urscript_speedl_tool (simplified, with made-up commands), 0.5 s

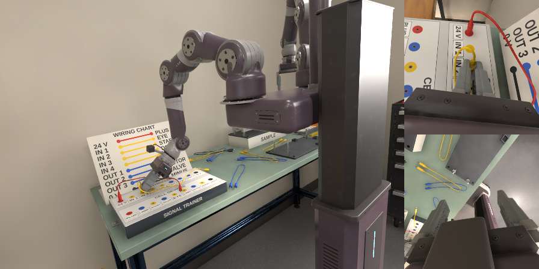R 454 58 1152, 0 100 0, 99 0 -17, 94. L -268 354 777, -69 65 -32, -43 -1 90, 11. Base. Camera 1240, -3 22 98, 99 12 0

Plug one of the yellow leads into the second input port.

right: speedl(in_tool([0.000, 0.000, 0.000, 0.00, 0.00, 0.00]), a=5)
right: rq_move(0)
left: speedl(in_tool([0.000, 0.000, 0.000, 0.00, 0.00, 0.00]), a=5)
left: rq_move(254)
set_base([0.000, 0.000, 0.000])
